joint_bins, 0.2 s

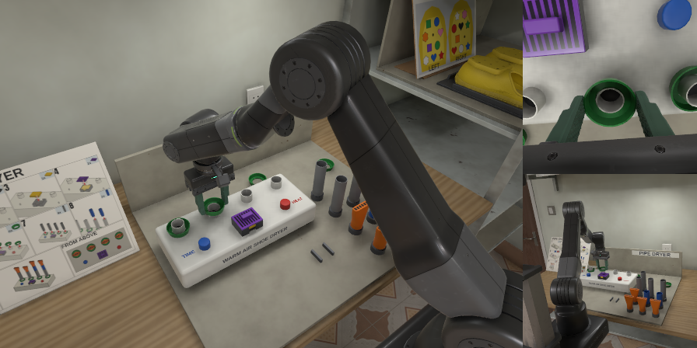R joints -21 53 67 0 60 21, 642 158 116, 0 0 -100, 0 100 0, 56. Torso joints 506. Base. Camera 44 415 743, 64 -43 -63, -56 -83 0

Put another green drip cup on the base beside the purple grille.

128 129 129 128 126 128 119 128 128 128 128
